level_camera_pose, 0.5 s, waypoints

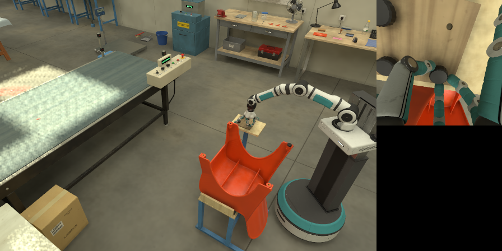R 539 1434 1830, 0 100 0, 24 0 -97, 31, tips 0 -24 147, 113 -37 129, 13 18 147, -14 19 147, -113 -36 129. Base. Camera 1840, 0 62 78, 100 0 0
R635859708500600500524500403031t500500500i500500500m500500500r500500500l500500500 B500500500

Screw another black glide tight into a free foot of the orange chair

R635839702500600500529500404014t500510495i493503506m494492496r505494496l508503507
